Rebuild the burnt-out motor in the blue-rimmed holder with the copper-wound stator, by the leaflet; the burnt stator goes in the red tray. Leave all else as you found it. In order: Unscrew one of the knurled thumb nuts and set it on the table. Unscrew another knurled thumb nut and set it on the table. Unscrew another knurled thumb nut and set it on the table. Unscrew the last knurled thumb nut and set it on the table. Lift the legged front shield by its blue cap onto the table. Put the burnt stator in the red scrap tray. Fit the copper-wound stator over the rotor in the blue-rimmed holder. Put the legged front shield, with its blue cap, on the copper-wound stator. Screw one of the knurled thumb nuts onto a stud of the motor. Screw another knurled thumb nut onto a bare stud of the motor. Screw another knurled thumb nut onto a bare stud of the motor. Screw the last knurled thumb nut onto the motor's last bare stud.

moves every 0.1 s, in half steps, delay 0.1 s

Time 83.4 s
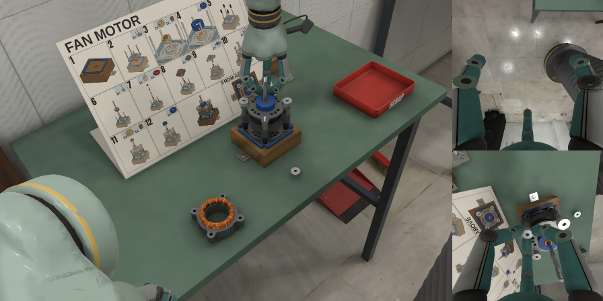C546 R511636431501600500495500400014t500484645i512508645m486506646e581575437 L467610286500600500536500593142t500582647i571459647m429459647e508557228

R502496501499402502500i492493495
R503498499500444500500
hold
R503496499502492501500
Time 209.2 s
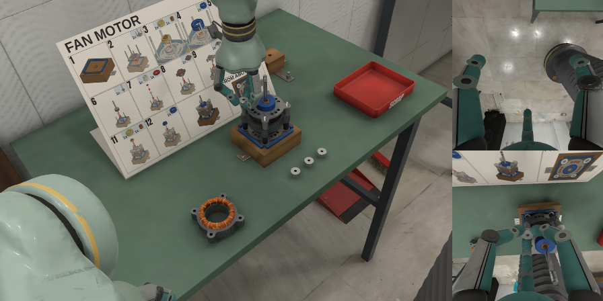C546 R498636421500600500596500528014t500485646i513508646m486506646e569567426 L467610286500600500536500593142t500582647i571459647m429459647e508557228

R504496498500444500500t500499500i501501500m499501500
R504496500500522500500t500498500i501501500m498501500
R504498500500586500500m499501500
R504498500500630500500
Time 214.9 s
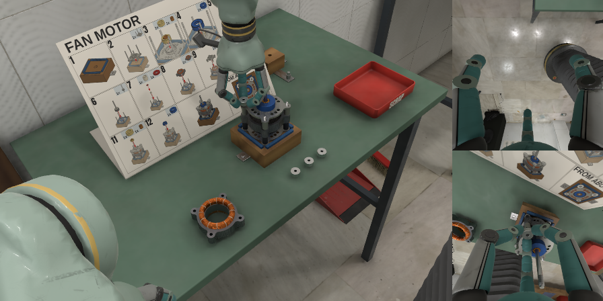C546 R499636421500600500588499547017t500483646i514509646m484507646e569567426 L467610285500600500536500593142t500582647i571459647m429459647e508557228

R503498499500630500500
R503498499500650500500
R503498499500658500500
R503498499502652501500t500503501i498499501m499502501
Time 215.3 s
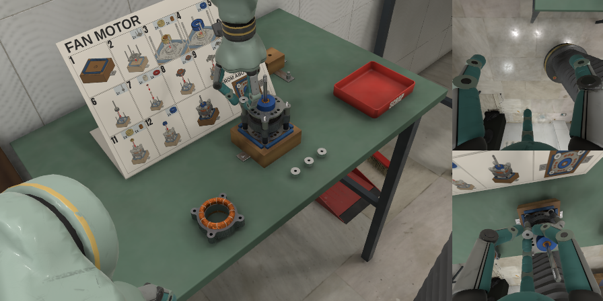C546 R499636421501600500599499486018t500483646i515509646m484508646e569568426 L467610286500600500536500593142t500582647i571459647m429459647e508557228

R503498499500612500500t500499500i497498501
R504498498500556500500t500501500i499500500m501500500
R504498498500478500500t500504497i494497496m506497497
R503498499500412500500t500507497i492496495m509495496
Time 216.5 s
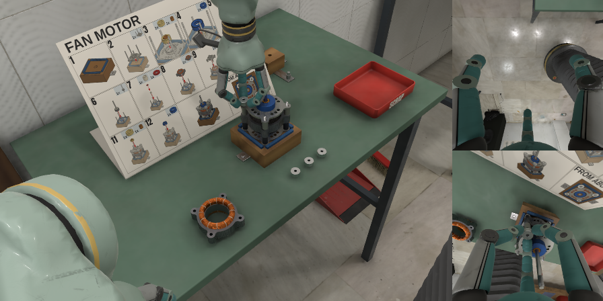C546 R499636421500600500586500550017t500484646i514509646m485508646e569567426 L467610286500600500536500593142t500582647i571459647m429459647e508557228

R503496499500630500500
R503498499500650500500
R504498500500658500500
R504498500500652500500t500499501i502500501m502499501
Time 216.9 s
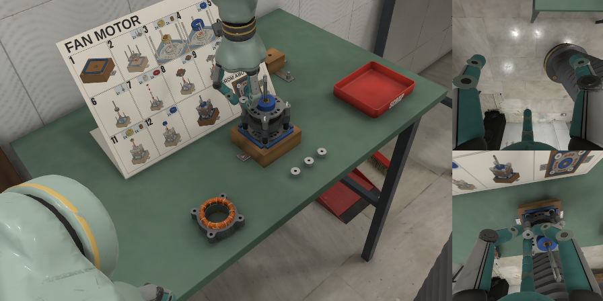C546 R499636421500600500597500475018t500484646i515509646m485509646e569568426 L467610285500600500536500593142t500582647i571459647m429459647e508557228

R503498499500612500500
R503498499500556500500t500501500i499499500m501500500
R503498499500478500500t500505498i494497497m504497497
R503498499500412500500t500508496i489495494m508495494
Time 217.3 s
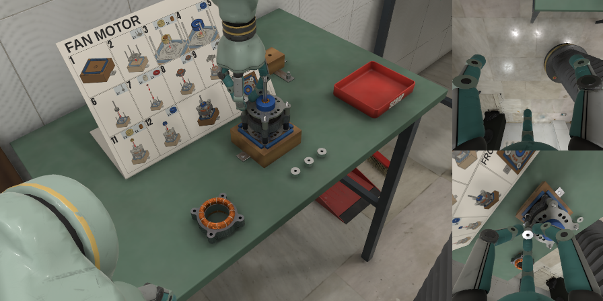C546 R499636421500600500578500437017t500484646i514508646m486509646e569569427 L467610286500600500536500593142t500582647i571459647m429459647e508557228

R503496499500368500500t500504498i495497497m504497497
R503496499500350500500t500504498i495496497m506498497
R504496498500344500500t500504498i495495497m508498497
R504496498500348500500i495496498m506498498
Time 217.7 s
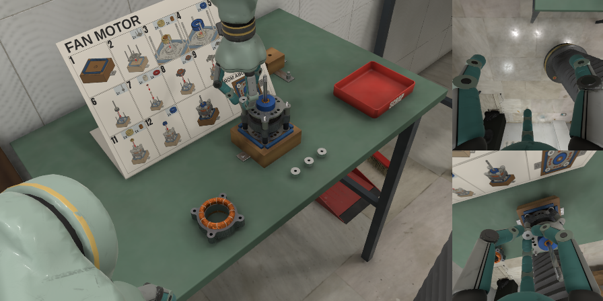C546 R499636421501600500600499507015t500485646i513508645m485508645e569568426 L467610286500600500536500593142t500582647i571459647m429459647e508557228

R503496499500388500500t500501499i498499499m502499499
R503496499499444502500t500499500i500501500m499500500
R504496500499522502500t500501500
R504496500502588501500t500501500i500499500
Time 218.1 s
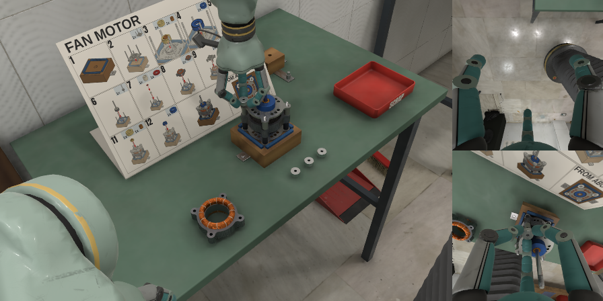C546 R499636421500600500588500547018t500484646i514509646m484508646e569567426 L467610286500600500536500593142t500582647i571459647m429459647e508557228

R504498500500630500500
R503498499500650500500
R503498499500658500500
R503498499500652500500t500499500i500501500m499502501
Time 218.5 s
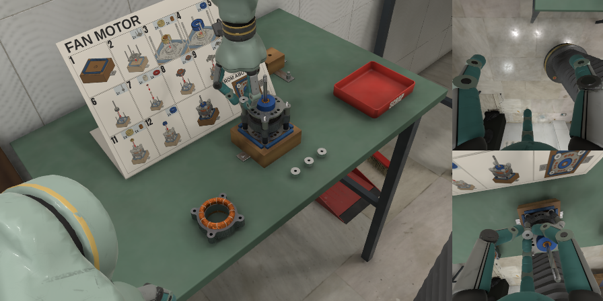C546 R499636421500600500599500486018t500484646i515508646m484508645e569568426 L467610286500600500536500593142t500582647i571459647m429459647e508557228

R503498499500612500500t500503499i496498498m504499499
R504498498500556500500t500507497i491495496m509496496
R504498498500478500500t500509496i489494494m511494494
R504496498500412500500t500505498i493497497m506496497
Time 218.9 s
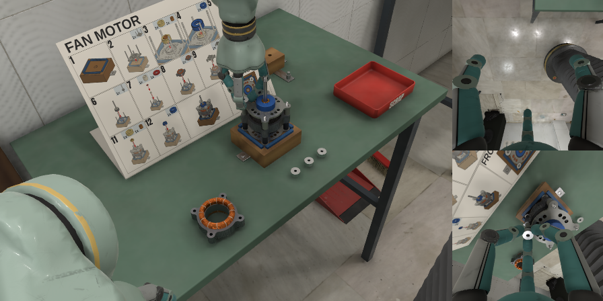C546 R499636422500600500578500437014t500485645i514507645m486508645e569569427 L467610286500600500536500593142t500582647i571459647m429459647e508557228

R504496498500368500500i493498497
R504496498500350500500
R504496498500344500500i493496497m507497497
R504496498500348500500i494497498m506498498
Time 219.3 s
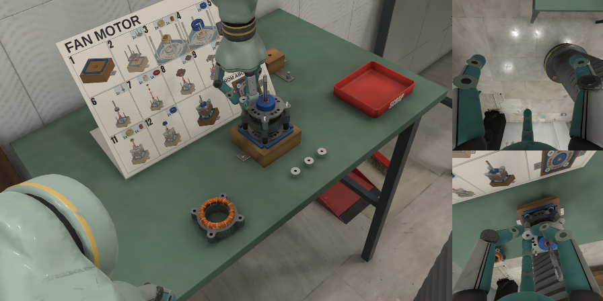C546 R499636422500600500600500497015t500485646i513507645m486507645e569568426 L467610286500600500536500593142t500582647i571459647m429459647e508557228

R504496498500388500500t500502499i498499499m502499499
R504496498500444500500t500499500i501500500m499500500
R504496500500522500500
R504496500500586500500
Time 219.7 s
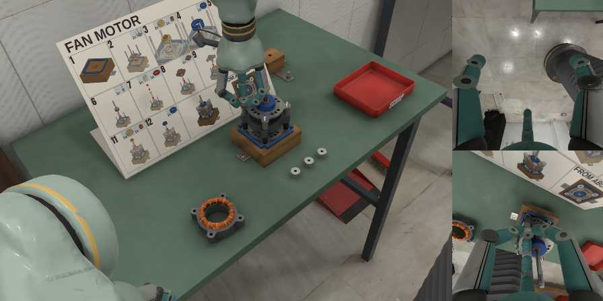C546 R499636421501600500587500550017t500484646i514508646m485507646e569567426 L467610286500600500536500593142t500582647i571459647m429459647e508557228

R504496500500630500500m501500500
R503498499500650500500
R503498499502658501500t500501499i498501499
R503498499502652501500t500501500i499501500m501501500
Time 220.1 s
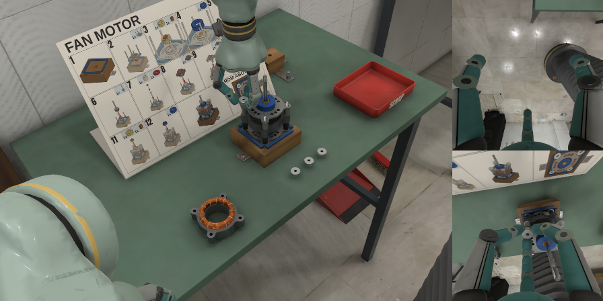C546 R499636421501600500599499486018t500483646i515507646m485508646e569568426 L467610286500600500536500593142t500582647i571459647m429459647e508557228

R503498499500612500500t500504499i495498498m505498498
R503498499500556500500t500507497i491495496m509495496
R503498499500480500500t500508496i488494494m510493494
R503496499500416500500t500506497i491496496m508495496
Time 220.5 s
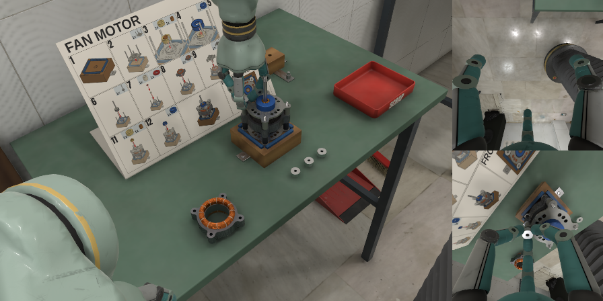C546 R499636421500600500578500437015t500485645i514507645m487508645e569569427 L467610286500600500536500593142t500582647i571459647m429459647e508557228

R503496499500374500500t500504498i493497497m505496497
R503496499500356500500i494496497m506497497
R503494499499356502500t500505498i493495496m508496496
R504492498499366502500t500506497i492494495m510496495
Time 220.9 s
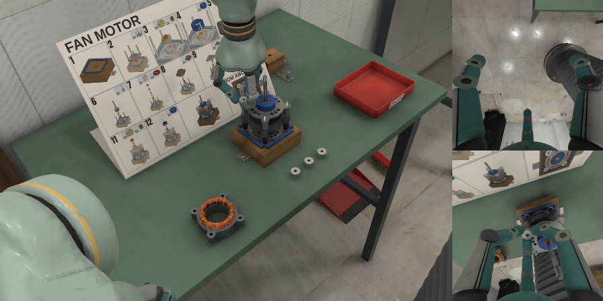C546 R499636422501600500600499494015t500485645i513508645m486508645e569568426 L467610286500600500536500593142t500582647i571459647m429459647e508557228

R504492498500404500500t500507497i491493495m511495495
R504492498500444500500
Ri491494495m510496495
hold
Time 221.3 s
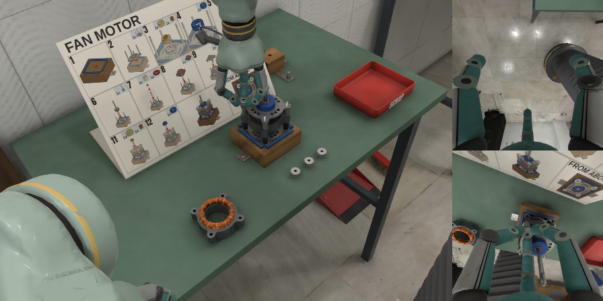C546 R499636422501600500590500543014t500485646i513507645m486507645e569567426 L467610286500600500536500593142t500582647i571459647m429459647e508557228

hold
hold
Rt500506497i493496496m507497496
R503496499500508500500t500502499i498498499m503499499
R503498499500538500500t500499500i501500500m499500500
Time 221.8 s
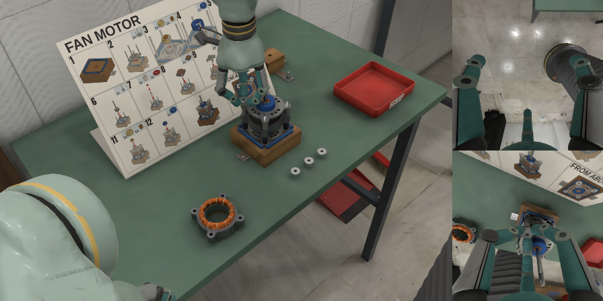C546 R499636422500600500589500545015t500485646i513507645m486508646e569567426 L467610286500600500536500593142t500582647i571459647m429459647e508557228

R504498498500576500500
R504500498500612500500
R503500499500638500500
R503500499500652500500
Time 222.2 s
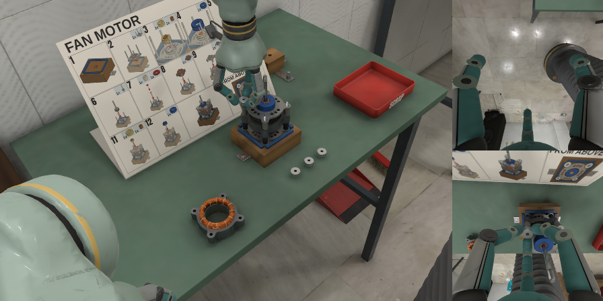C546 R499635421500600500600500505018t500483646i515507646m485508646e569567426 L467610285500600500536500593142t500582647i571459647m429459647e508557228

R503500499500650500500t500499501i501502501m502499501
R503498499500610500500i500502501m499501501
R503498499500556500500t500503499i495499498m504498498
R504498500500480500500t500508496i490495495m509495495
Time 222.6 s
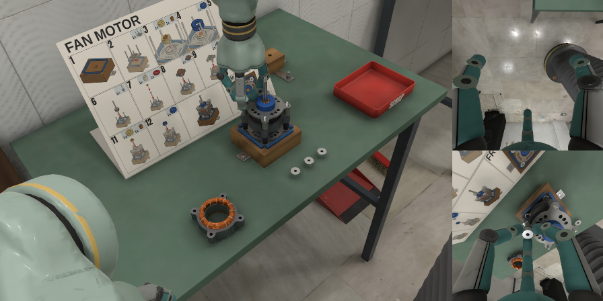C546 R499636421500600499576500435018t500483646i515508646m485508646e569569427 L467610286500600500536500593142t500582647i571459647m429459647e508557228

R503498499500416500500t500509496i489494495m510494495
R503496499500374500500t500505498i493496497m508496497
R503494499500356500500t500505498i493495497m508497496
R503494499500356500500t500506498i492494496m510496496
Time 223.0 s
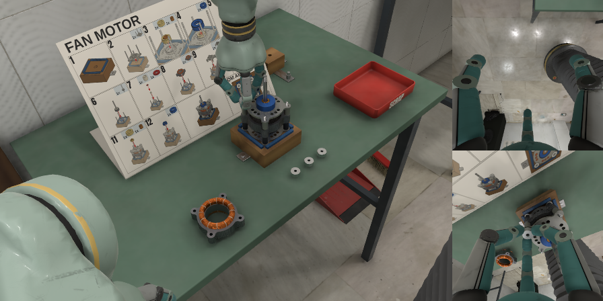C546 R499636421501600500599499484015t500485646i513508646m486507646e569568426 L467610286500600500536500593142t500582647i571459647m429459647e508557228

R503492499502366501500t500507497i491493495m511496495
R503492499501404503500t500508496i490493494m512495494
R503492499499444502500
hold
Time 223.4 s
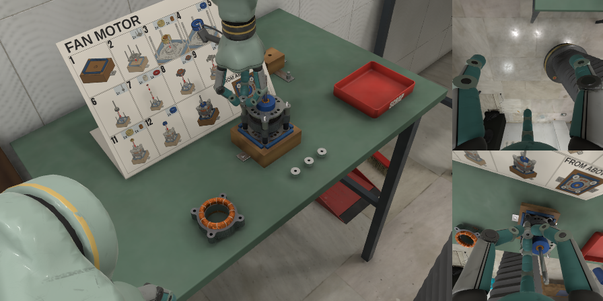C546 R499635421500600500592500539014t500485646i513507646m487507646e569567426 L467610286500600500536500593142t500582647i571459647m429459647e508557228

hold
hold
hold
R503484499
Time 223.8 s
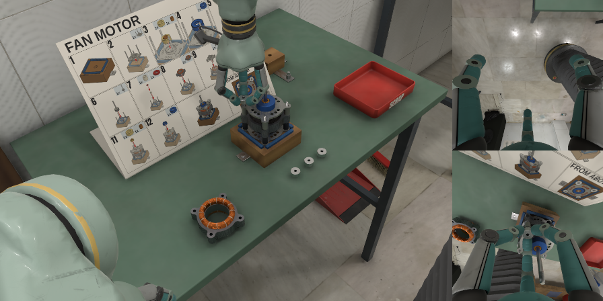C546 R499635421500600500589500545014t500485645i513507646m487507646e569567426 L467610286500600500536500593142t500582647i571459647m429459647e508557228

R504472498
R507456493
R513448482500502500500
R527446453500508500500
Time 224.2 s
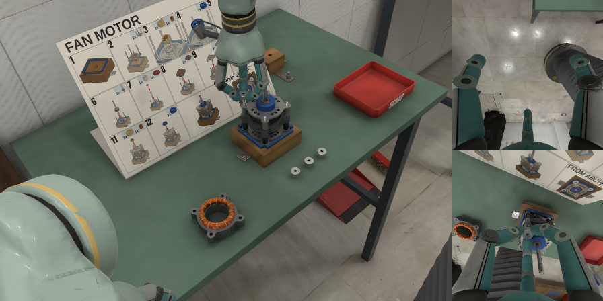C546 R499631421500600500589500545014t500485646i513507646m487507646e569565426 L467610286500600500536500593142t500582647i571459647m429459647e508557228

R542452422500512500500
R555474398502516501500
R564500384500518500500
R563536386500518500500
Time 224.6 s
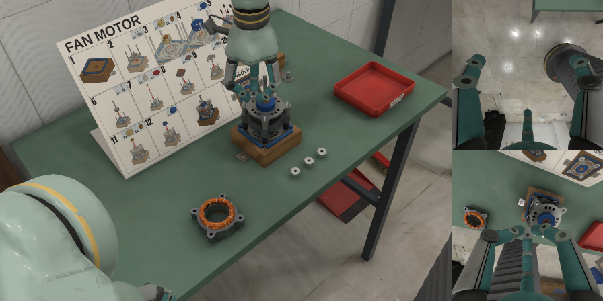C546 R505625409500600500592500539014t500485645i513507646m487507646e573559427 L467610286500600500536500593142t500582647i571459647m429459647e508557228

R556568396498516499500t500507497i489493494m511496494
R545600417498514499500
R535618437498510499500
R523628460
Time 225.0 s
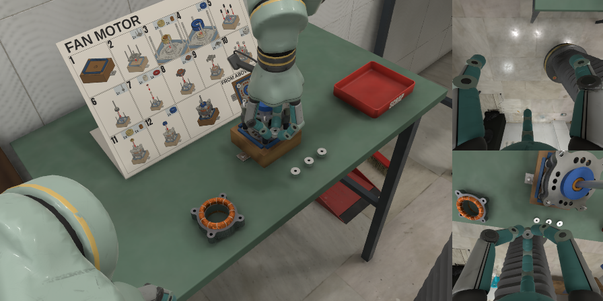C546 R513636393500600500595500531014t500485646i514507646m487507645e573563429 L467610285500600500536500593142t500582647i571459647m429459647e508557228

R515626476500504500500
R509610489
R508588495
R506564499
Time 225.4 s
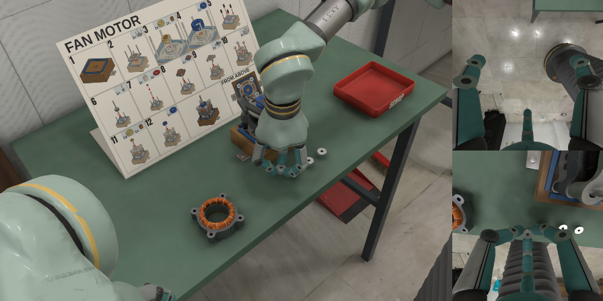C546 R515656389501600500596499529014t500485646i514507646m488507645e570575429 L467610286500600500536500593142t500582647i571459647m429459647e508557228

R503546499
R503528499
Ri488495493m510496495
hold
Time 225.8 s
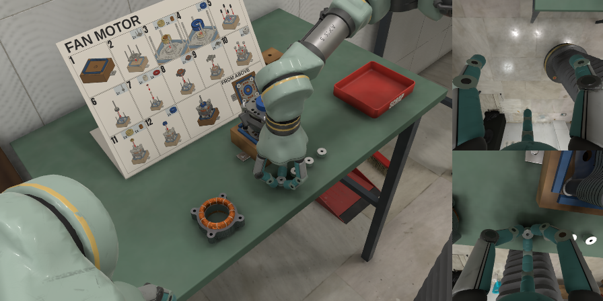C546 R515664389500600500596499528014t500485646i514507646m488507645e569581428 L467610286500600500536500593142t500582647i571459647m429459647e508557228

hold
hold
Rt500504499i494497498m505498498
Rt500499500i500500501m501500500
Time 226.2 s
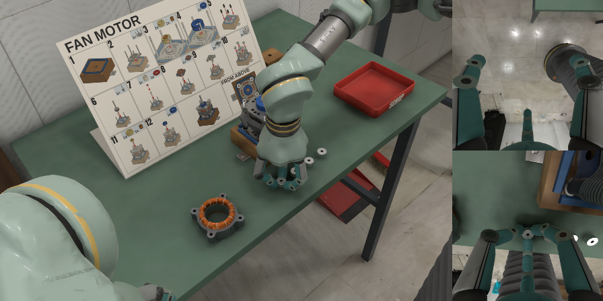C546 R515664389500600500596500529014t500485646i514507645m487508645e569582428 L467610285500600500536500593142t500582647i571459647m429459647e508557228

Rt500498500i501501500m499501500
Rt500497500i502501500m498501500
Ri502501499m498501499
Rt500498500
Ri501501500m498501500
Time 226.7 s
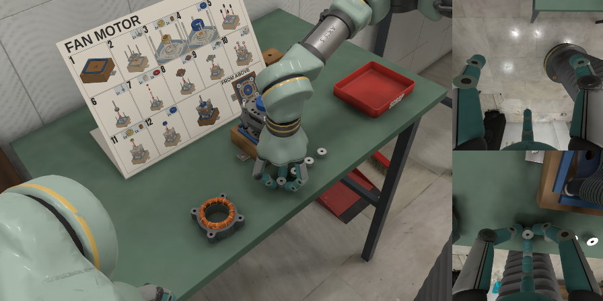C546 R515664389500600500596500529020t500481646i516509645m485509645e569582428 L467610285500600500536500593142t500582647i571459647m429459647e508557228

Rt500498500i502501501m498501501
Ri502501501m498501501
Rm498501501
R502486501t500491501i508505501m491505501
R502466501t500490500i509506500m490505500
R502436504499506502500t500492500m492504500
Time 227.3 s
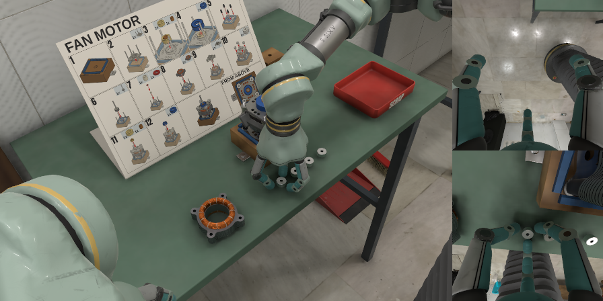C546 R515663389500600500596500529034t500475647i521512647m479512646e569581428 L467610286500600500536500593142t500582647i571459647m429459647e508557228

R501404510499518502500
R499380523500536500500
R496368536500556500500
R495366546500572500500
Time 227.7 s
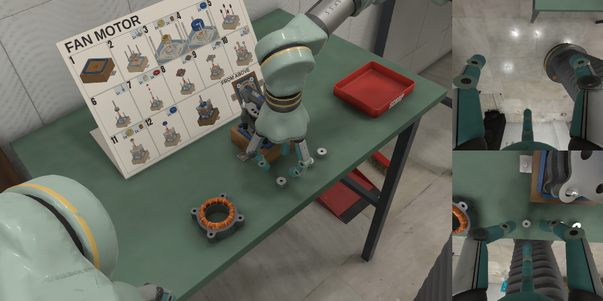C546 R515646392500600500599500513046t500469646i527516646m473515646e573571430 L467610285500600500536500593142t500582647i571459647m429459647e508557228

R495374553500584500500
R493382557500590500500
R493392557500592500500
R493400557500594500500
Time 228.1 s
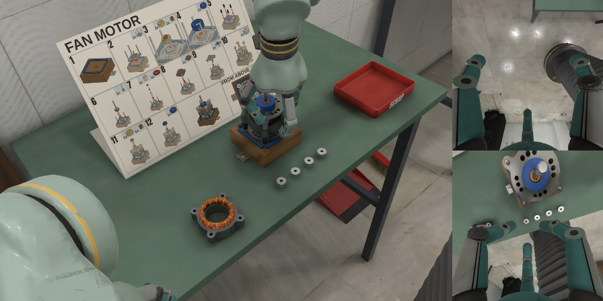C546 R513629400500600500596500472046t500469646i527516646m473515646e576564431 L467610285500600500536500593142t500582647i571459647m429459647e508557228

R493406560500594500500
R493412560500594500500
R493420560500592500500
R493428557500592500500
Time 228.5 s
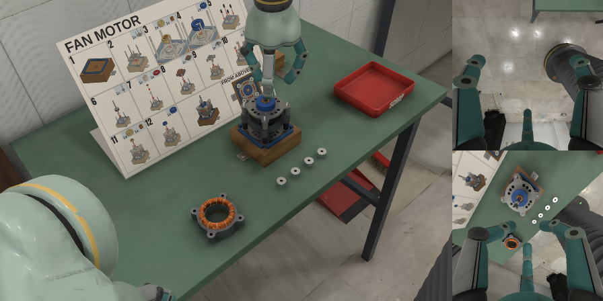C546 R512613410500600500565500424046t500469646i527516646m473515646e580556431 L467610286500600500536500593142t500582647i571459647m429459647e508557228

R494436555500590500500
R493456548500578500500
R496482536500558500500
R499520523500536500500
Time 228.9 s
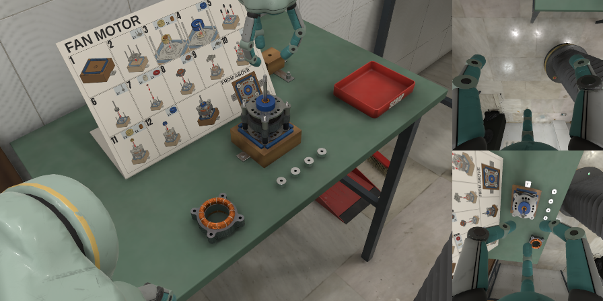C546 R510605418500600500529500404046t500469646i527516646m473515646e580553430 L467610286500600500536500593142t500582647i571459647m429459647e508557228

R501558513500520500500
R501586506
R502602501
R501596498
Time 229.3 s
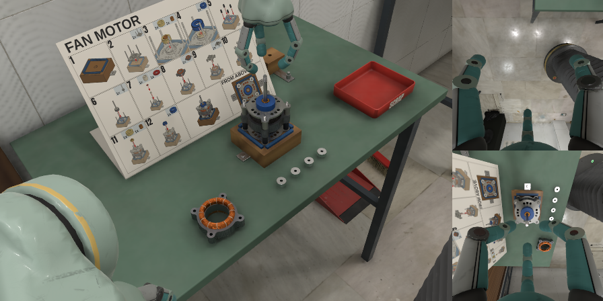C546 R510614420500600500517500401046t500469646i527516646m473515646e580557432 L467610286500600500536500593142t500582647i571459647m429459647e508557228

R503578499
R503552499
hold
R504510498
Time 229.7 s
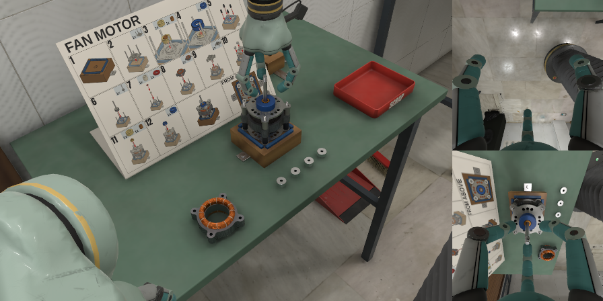C546 R510627420500600500517500401046t500469646i527516646m473515646e580565434 L467610286500600500536500593142t500582647i571459647m429459647e508557228

hold
hold
hold
R500514500
R500528500
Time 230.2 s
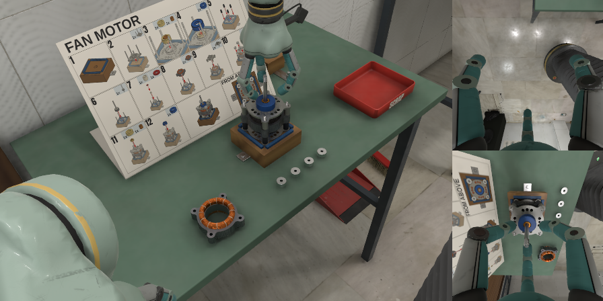C546 R510628420500600500517500401046t500469646i527516646m473515646e580566434 L467610286500600500536500593142t500582647i571459647m429459647e508557228

R500538500
R501538498
R501534498
R503528499
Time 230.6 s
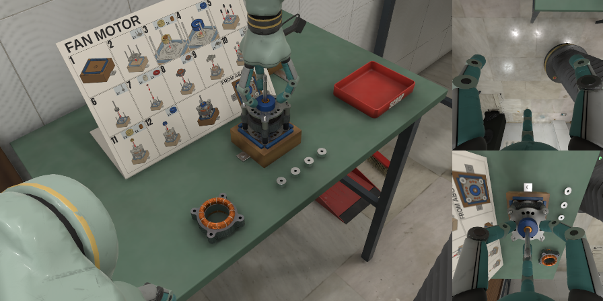C546 R509634420500600500517500401046t500469646i527516646m473515646e579569435 L467610286500600500536500593142t500582647i571459647m429459647e508557228

R503516499
hold
hold
Rt500504500i497498500m503499500
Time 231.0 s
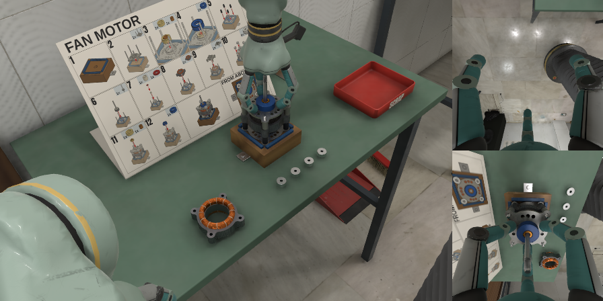C546 R510637420500600500517500401046t500469646i527516646m473515646e579572435 L467610286500600500536500593142t500582647i571459647m429459647e508557228

Rt500505500i496498500m504498500
Ri496498500
Rt500505500i496498500m504498500
Rt500499500i499499500m504498500
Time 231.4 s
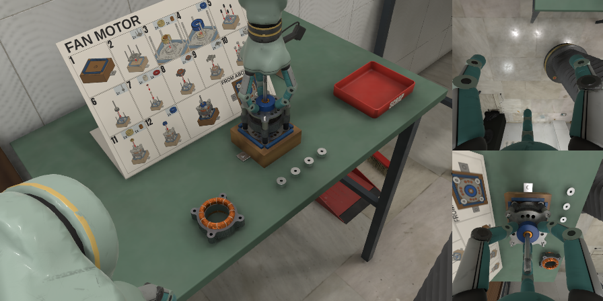C546 R510637420500600500517500401037t500474647i523514647m477513647e579572435 L467610286500600500536500593142t500582647i571459647m429459647e508557228

Rt500499500i501500500m504498500
Rt500505498i494496498m505497498
Rt500510497i489493496m510494496
Ri489494496
Rt500510497i488494495m511494495
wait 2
R503488499i489493495
